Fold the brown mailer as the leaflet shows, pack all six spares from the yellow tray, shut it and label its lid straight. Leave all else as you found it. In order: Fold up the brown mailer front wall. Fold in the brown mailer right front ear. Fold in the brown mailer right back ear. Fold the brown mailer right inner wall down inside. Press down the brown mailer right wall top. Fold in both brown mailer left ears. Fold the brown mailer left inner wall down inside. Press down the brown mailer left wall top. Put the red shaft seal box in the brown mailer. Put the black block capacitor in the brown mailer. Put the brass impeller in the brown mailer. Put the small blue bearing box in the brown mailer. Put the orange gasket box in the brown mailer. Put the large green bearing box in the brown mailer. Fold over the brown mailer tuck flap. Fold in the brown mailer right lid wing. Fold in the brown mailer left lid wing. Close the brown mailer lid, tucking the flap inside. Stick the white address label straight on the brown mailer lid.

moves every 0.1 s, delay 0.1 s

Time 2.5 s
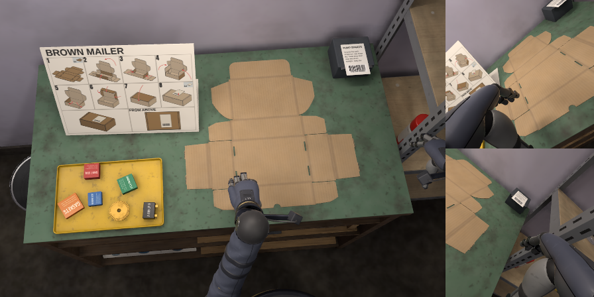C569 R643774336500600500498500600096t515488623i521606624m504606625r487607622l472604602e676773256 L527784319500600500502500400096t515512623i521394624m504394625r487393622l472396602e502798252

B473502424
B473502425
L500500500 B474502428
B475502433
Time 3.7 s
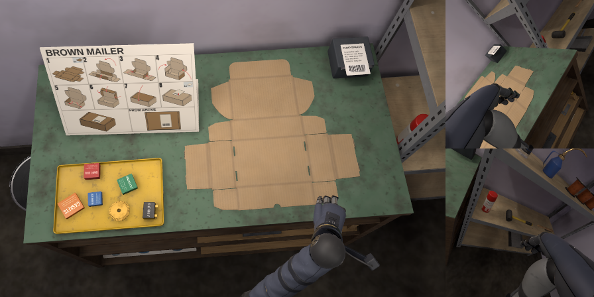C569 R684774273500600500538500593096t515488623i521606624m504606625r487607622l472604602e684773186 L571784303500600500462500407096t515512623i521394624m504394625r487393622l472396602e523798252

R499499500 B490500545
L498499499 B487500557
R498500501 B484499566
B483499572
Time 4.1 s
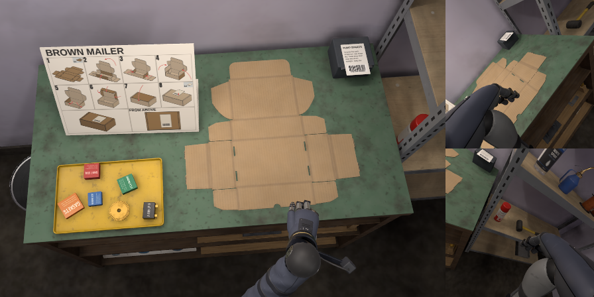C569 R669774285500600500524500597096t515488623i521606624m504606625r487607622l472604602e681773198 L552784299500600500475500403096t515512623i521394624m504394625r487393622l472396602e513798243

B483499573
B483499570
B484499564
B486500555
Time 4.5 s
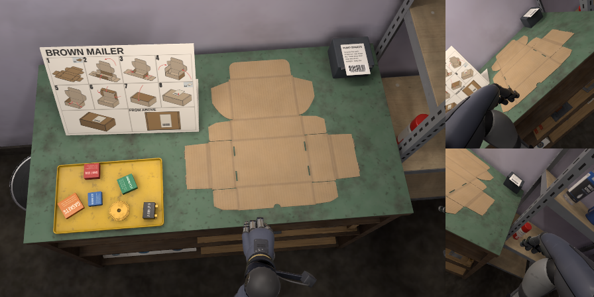C569 R639774300500600500501500600096t515488623i521606624m504606625r487607622l472604602e671773220 L523784286500600500499500400096t515512623i521394624m504394625r487393622l472396602e497798220

B490500542
R502500500 B493500528
B498500512
R502501500 L502500501 B507500502
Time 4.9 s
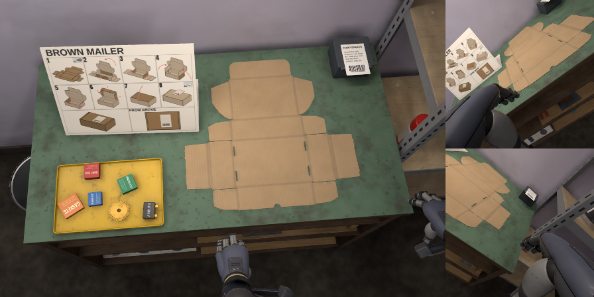C569 R627774303500600500492500600096t515488623i521606624m504606625r487607622l472604602e666773227 L512784279500600500508500400096t515512623i521394624m504394625r487393622l472396602e492798211

B522500498
R500501502 B537500498
B548500497
B552500497
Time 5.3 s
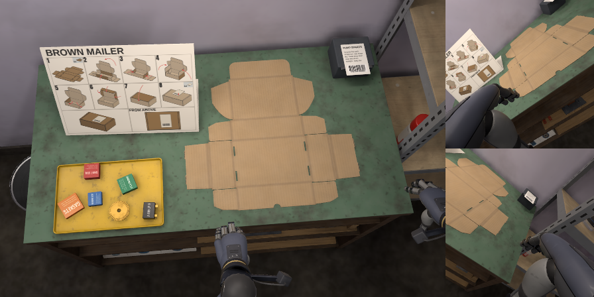C569 R626773314500600500492500600096t515488623i521606624m504606625r487607622l472604602e665773235 L512784290500600500508500400096t515512623i521394624m504394625r487393622l472396602e492798219

R500501501 B550500498
B543500499
B530500499
B514500499
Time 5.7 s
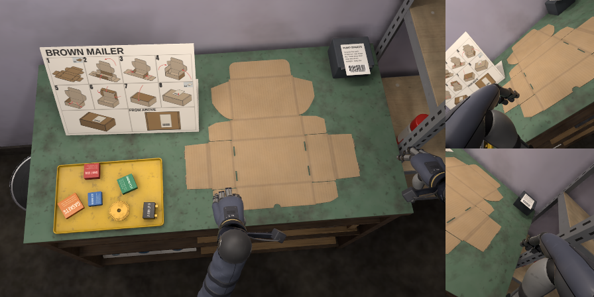C569 R625774336500600500492500600096t515488623i521606624m504606625r487607622l472604602e664773258 L511784312500600500508500400096t515512623i521394624m504394625r487393622l472396602e490798244

hold
hold
hold
hold
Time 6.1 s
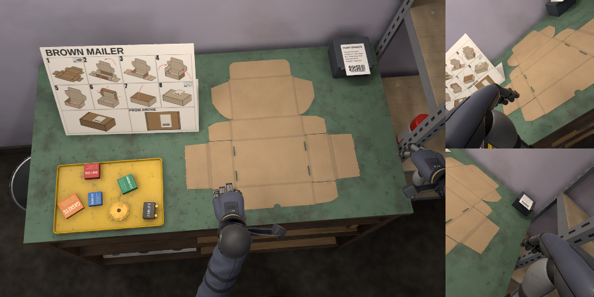C569 R626773335500600500492500600096t515488623i521606624m504606625r487607622l472604602e664773259 L511784312500600500507500400096t515512623i521394624m504394625r487393622l472396602e490798245

hold
hold
hold
hold
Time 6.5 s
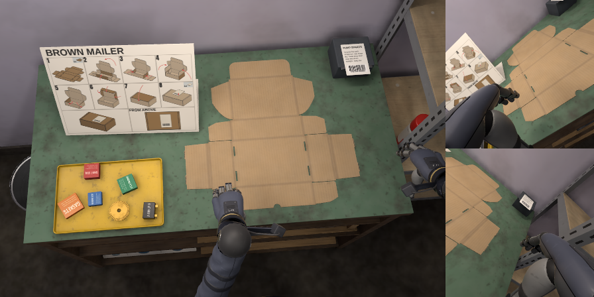C569 R625774336500600500492500600096t515488623i521606624m504606625r487607622l472604602e664773259 L511784312500600500507500400096t515512623i521394624m504394625r487393622l472396602e490798244

hold
R487508521504499501500 L495505526504504502500e473492508
R475515541509498501500 L490510551508508504500e457485515
R469519550511497501500 L486513562509509504500e468485515
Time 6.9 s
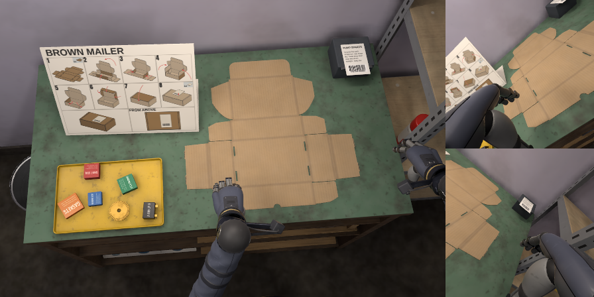C569 R620777345499600506491494599096t515488623i521606624m504606625r487607622l472604602e659775262 L509786323497600506502506400096t515512623i521394624m504394625r487393622l472396602e481795248

R469519550511497501500 L487513563509509503500
R471518548512498502500 L489511561510509504500
R471518548512498502500 L489511561511509505500
R470518548512497502500 L488512561511509504500
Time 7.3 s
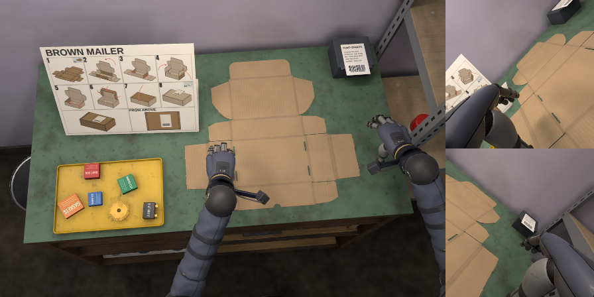C569 R607785367496598521487478597096t515488623i521606624m504606625r487607622l472604602e647779270 L504791350492598519488518402096t515512623i521394624m504394625r487393622l472396602e476790255

R469519549512497501500 L487512562511509504500
R469519549512498501500 L487512562511509504500
R470518549512498502500 L489512561511509504500
R471518548512497502500 L489511560510509504500
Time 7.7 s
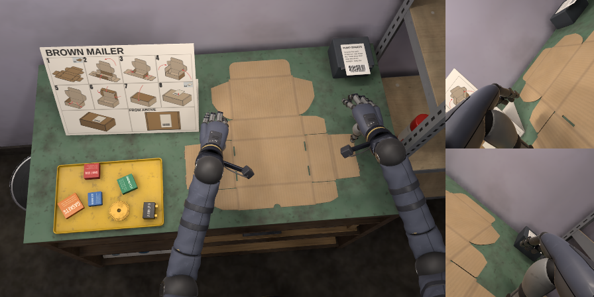C569 R594793388493593537484463591096t515488623i521606624m504606625r487607622l472604602e632779278 L498796378490594534473530409096t515512623i521394624m504394625r487393622l472396602e476782266

R473517544511497501500 L490511556510508504500
R482511528507499501500 L492507537507505503500
R493504510
hold
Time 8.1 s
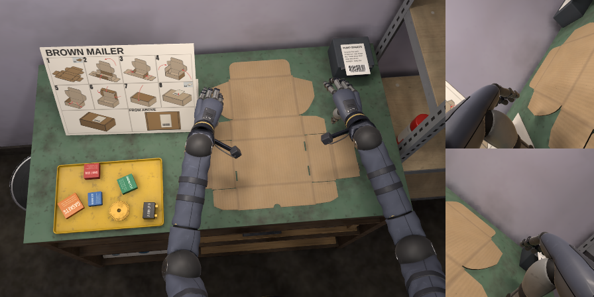C569 R586798401491589545482454587096t515488623i521606624m504606625r487607622l472604602e623775284 L495799394489590542465537414096t515512623i521394624m504394625r487393622l472396602e478773275

R501498499
R500500500501500500500
hold
L500501501
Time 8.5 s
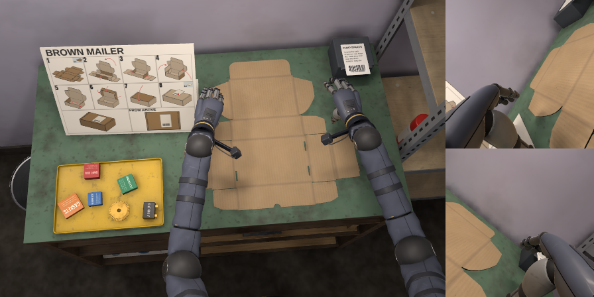C569 R586798401491588546483453587096t515488623i521606624m504606625r487607622l472604602e623776283 L495799394489590543465537414096t515512623i521394624m504394625r487393622l472396602e478773275

L500500501
hold
hold
hold
R502514498 L501514497
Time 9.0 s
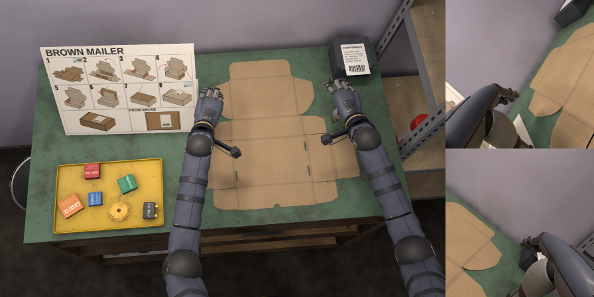C569 R586797401491588546483453587096t515488623i521606624m504606625r487607622l472604602e623776283 L495799394489590543465537414096t515512623i521394624m504394625r487393622l472396602e478773275

R503526495 L502526494
R502526495 L502525494
R500515498 L501516497
R500512498 L500512498
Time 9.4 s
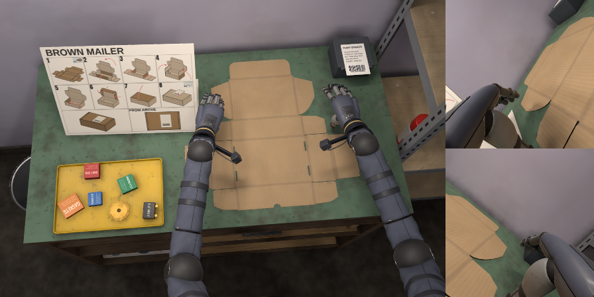C569 R587806400491588546483453587096t515488623i521606624m504606625r487607622l472604602e622778281 L496807392489590543465537414096t515512623i521394624m504394625r487393622l472396602e479776272

R500511499 L500511499
R500509499 L499510499500500500500
L499510500t502501500
hold
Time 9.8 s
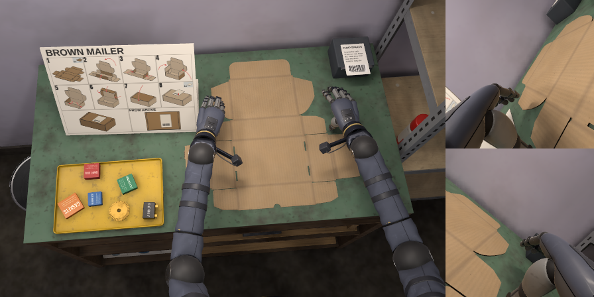C569 R587807399491588546483453586096t515490624i521606624m504606625r487607622l472604602e622778281 L496809392489589544465538414096t513511623i521394624m504394625r487393622l472396602e479776273

Rt501497499 Lt503502500
Rt501496499 Lt504502500
R501507497 L498508496
R501506492500501500500 L499507491t505502500
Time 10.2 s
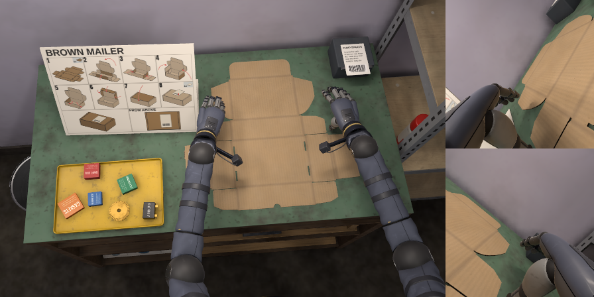C569 R587808399491588546482453587096t514491624i521606624m504606625r487607622l472604602e622779281 L496809391489590543465537414096t513510624i521394624m504394625r487393622l472396602e479777272

R502504489t502494498 L499505489500500499500t506504499
R502503486499500500500t502492497 L499503486500499498500t507507498
R503503476498501500500t502492497 L499503478500497496500t507507498
R504503466497502499500t501494498 L499503470499495494500t505506498
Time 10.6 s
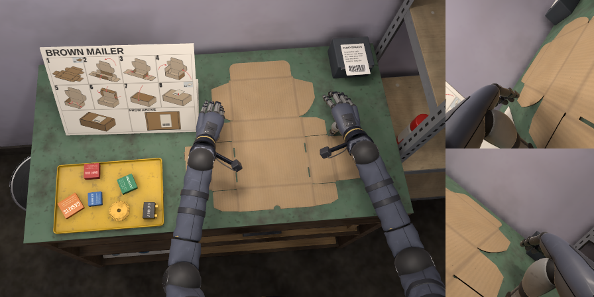C569 R588808392491589544484455588096t516487623i521606624m504606625r487607622l472604602e625784275 L496809385490590543467538413096t515511623i521394624m504394625r487393622l472396602e477782266

R505503461497502499500 L498503466499494493500
R505503460497502499500 L498503465499493492500t504505498
R505503461498502499500 L499504465499493492500
R505503461498502500500t500498499e514514470 L499503465499494493500t504504499
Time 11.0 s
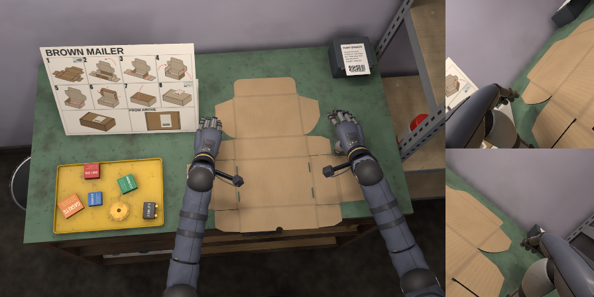C569 R590808375494591541486458590096t516485622i521606624m504606625r487607622l472604602e630791262 L496809371496591541480539410096t517514622i521394624m504394625r487393622l472396602e475791253

R505503460498502500500 L499503465500495493500t502503499
R505502461499502500500t500499500 L499503467500495493500t502503499
R504502469t501500500 L499504472500495494500t501503499
R502502478500501500500 L499504480500496495500t503503499
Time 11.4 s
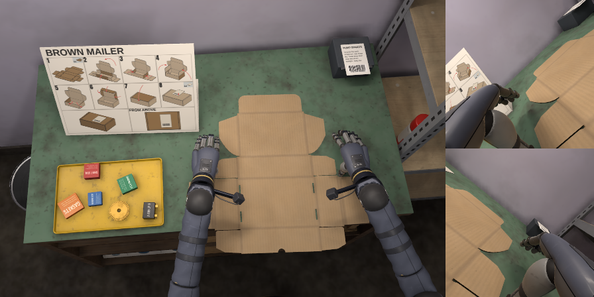C569 R592808360494591540488459591096t515487623i521606624m504606625r487607622l472604602e635796250 L495808357502591541490541409096t517513623i521394624m504394625r487393622l472396602e476797241

R501502488 L499504490t502503499
L500504497t501504499
L500504499500500500500
Lt500504498
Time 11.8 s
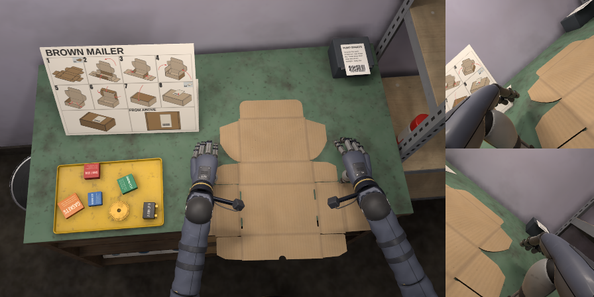C569 R592808357495591540488459591096t514488623i521606624m504606625r487607622l472604602e635797248 L495808355504591540492541409096t517512623i521394624m504394625r487393622l472396602e476798238

Lt499504498
hold
Rt502498500
Lt499504499
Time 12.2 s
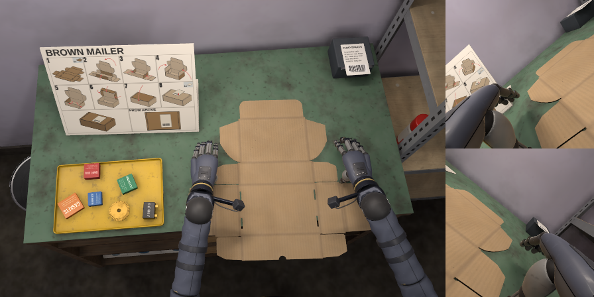C569 R592808357495591540488459591096t515488623i521606624m504606625r487607622l472604602e635797248 L495808355504591540492541409096t516512622i521394624m504394625r487393622l472396602e476798238

Lt498504499
Lt499504499
Lt501504498
R500494502 L500496501t503504498
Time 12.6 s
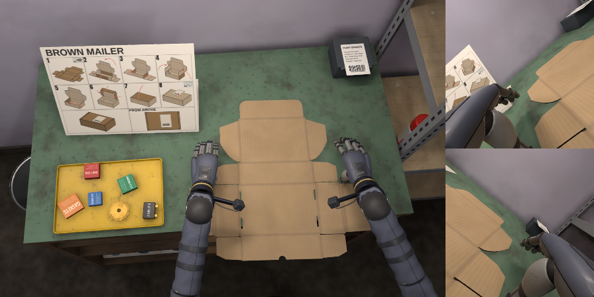C569 R592809357495591540488459591096t515488623i521606624m504606625r487607622l472604602e635797248 L495808355504591540492541409096t516512623i521394624m504394625r487393622l472396602e476798238

R501481504 L502483503t502504498
R496475497501499500500 L502475506498499493500t499487503i500508501m500508500r500508500l500506503
R485483481502497500500t499501500 L500480507491497480500t497485503i500512501m500512500r500512500l500509505
R475493469502496500500 L498487508487496471500t497484502i500513500m500512500r500512500
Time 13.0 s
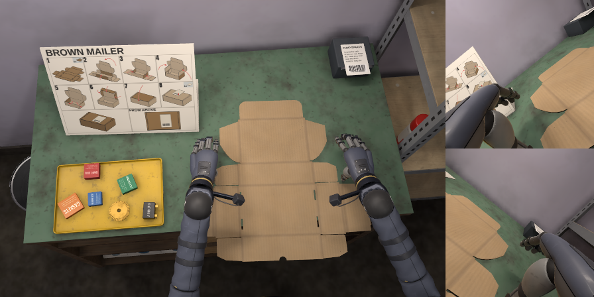C569 R589801354494591541487459590096t516486622i521606624m504606625r487607622l472604602e636796248 L496801356515593535499535406088t516505624i521403626m504401625r488401622l472401605e476796244

R471495466502495501500 L497490508485495468500t499490500i500511500m500512500r500512500l501506503
R471495466502495501500 L497491507485495468500t500491500i500510500m500512500r500512500l501509503
R473495466502495500500 L498492507485496468500t500496500i500506500m500505500r500505500l501510502
R473496465502495500500 L499493507485496469500t500495500i500504500m500505500r500504500l500505501e498489517
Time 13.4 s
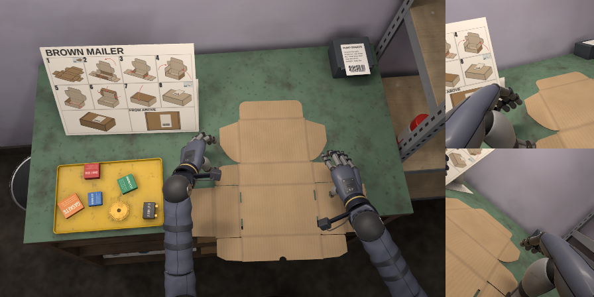C569 R577799339490589544481455587096t515487623i521606624m504606625r487607622l472604602e632800239 L497797359556581517517509402063t515493624i521416625m504415625r488414622l473414610e477791253

R472498465502496501500 L498494508485496469500t500492500i500503500m500502500l499501499e494488516
R472501465 L495496511485495469500t500498500i500501500l499496498e497487517
R473505464499500500500e485506477 L494500514484496469500t500493500i500504500m500502500l499497498
R475508464498502499500e492503482 L494503516483497469500t500501500i500499500m500501500l499497498
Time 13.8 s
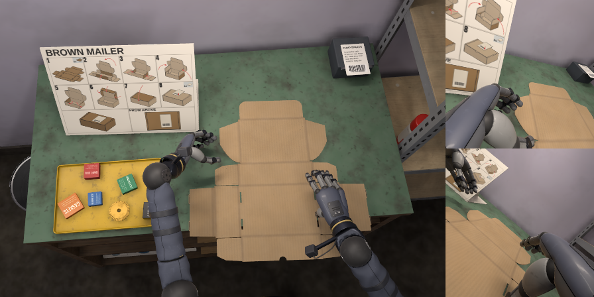C569 R566798326488589545478454586096t515487623i521606624m504606625r487607622l472604602e628802232 L497794362584554507520481404056t515488624i521418625m504417625r488416622l473417611e476787259

R476509464498503499500e497502487 L494504517483497470500i500499500l499497498
R475509464499503500500e497502490 L494503517484496470500l499497498
R475510464499503500500e497502493 L494504515484496471500l499497498
R481513473499502499500e497501493 L497504511487497478500l499497498
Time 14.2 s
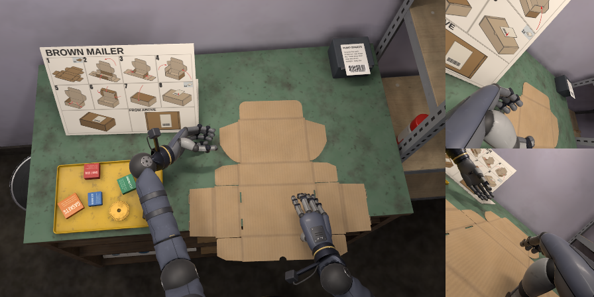C569 R554803308491589544482455588096t515487623i521606624m504606625r487607622l472604602e625804224 L495794370600506503505448415056t515489624i521417625m504418625r488416622l473418611e476775273

R490518487500501497500e499500492 L499502505494498490500l499497498
R497521497502500497500 L500501501l499496498
R499522500503500497500 Ll499496498
R500518500502501497500 Ll499496498
